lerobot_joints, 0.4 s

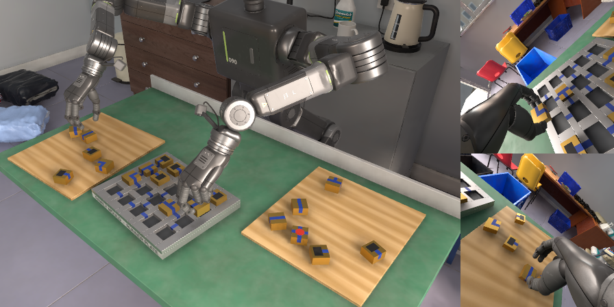R joints 120 43 -114 103 69 -57 64, 586 -177 81, 0 1 -100, 100 7 0, 38, tips 15 20 124, 24 73 125, 6 73 125, -10 40 66, -21 39 59. L joints -47 127 45 94 86 -41 39, 604 325 79, -1 0 -100, -100 7 1, 31, tips 15 -24 124, 23 -69 125, 7 -70 125, -10 -43 56, -22 -41 51. Torso joints 183. Base. Camera 1071 874 704, -59 -57 -57, -69 72 0
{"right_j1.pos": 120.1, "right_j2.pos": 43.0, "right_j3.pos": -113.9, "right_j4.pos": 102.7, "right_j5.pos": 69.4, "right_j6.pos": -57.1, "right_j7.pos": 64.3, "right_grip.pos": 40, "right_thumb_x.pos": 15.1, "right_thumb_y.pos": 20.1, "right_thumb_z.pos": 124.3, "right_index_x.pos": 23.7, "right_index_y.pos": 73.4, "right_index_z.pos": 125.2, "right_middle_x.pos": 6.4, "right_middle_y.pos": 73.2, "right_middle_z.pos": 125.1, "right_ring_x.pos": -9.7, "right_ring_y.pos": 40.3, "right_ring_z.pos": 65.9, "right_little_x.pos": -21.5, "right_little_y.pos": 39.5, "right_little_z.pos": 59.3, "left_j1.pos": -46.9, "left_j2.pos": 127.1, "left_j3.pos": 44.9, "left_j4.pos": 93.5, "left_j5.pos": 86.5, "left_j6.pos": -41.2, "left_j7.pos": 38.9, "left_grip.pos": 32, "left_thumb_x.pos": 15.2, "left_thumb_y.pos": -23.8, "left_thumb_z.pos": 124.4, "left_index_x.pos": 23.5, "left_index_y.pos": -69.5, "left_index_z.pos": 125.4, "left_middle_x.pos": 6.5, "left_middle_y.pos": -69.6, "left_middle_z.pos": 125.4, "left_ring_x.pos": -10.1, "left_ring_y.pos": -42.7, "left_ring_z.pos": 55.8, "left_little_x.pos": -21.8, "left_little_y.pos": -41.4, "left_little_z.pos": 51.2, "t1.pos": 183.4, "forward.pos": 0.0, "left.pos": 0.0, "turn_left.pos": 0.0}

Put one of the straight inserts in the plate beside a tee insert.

{"right_j1.pos": 118.3, "right_j2.pos": 43.8, "right_j3.pos": -115.4, "right_j4.pos": 103.0, "right_j5.pos": 64.8, "right_j6.pos": -57.7, "right_j7.pos": 69.8, "right_grip.pos": 40, "right_thumb_x.pos": 15.3, "right_thumb_y.pos": 19.9, "right_thumb_z.pos": 124.4, "right_index_x.pos": 24.2, "right_index_y.pos": 72.8, "right_index_z.pos": 125.6, "right_middle_x.pos": 6.4, "right_middle_y.pos": 72.9, "right_middle_z.pos": 125.2, "right_ring_x.pos": -9.7, "right_ring_y.pos": 40.3, "right_ring_z.pos": 66.1, "right_little_x.pos": -21.1, "right_little_y.pos": 39.6, "right_little_z.pos": 59.2, "left_j1.pos": -49.8, "left_j2.pos": 134.1, "left_j3.pos": 45.1, "left_j4.pos": 89.1, "left_j5.pos": 85.2, "left_j6.pos": -40.1, "left_j7.pos": 45.8, "left_grip.pos": 17, "left_thumb_x.pos": 18.0, "left_thumb_y.pos": -51.0, "left_thumb_z.pos": 115.7, "left_index_x.pos": 22.5, "left_index_y.pos": -55.4, "left_index_z.pos": 121.8, "left_middle_x.pos": 5.9, "left_middle_y.pos": -56.9, "left_middle_z.pos": 120.8, "left_ring_x.pos": -10.6, "left_ring_y.pos": -42.3, "left_ring_z.pos": 55.9, "left_little_x.pos": -21.4, "left_little_y.pos": -41.2, "left_little_z.pos": 51.5, "t1.pos": 183.0, "forward.pos": 0.0, "left.pos": 0.1, "turn_left.pos": 0.0}
